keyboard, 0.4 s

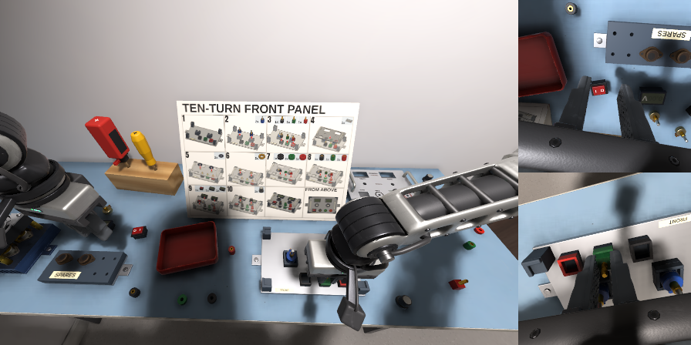R 138 436 128, 0 100 1, -100 0 3, 14. L -310 343 180, 0 100 0, -98 0 19, 30. Base. Head 0 46. Camera 475, 0 72 70, 100 0 0

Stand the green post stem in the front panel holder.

R> r1 z10 L> a4 r4 w2 q5 x6
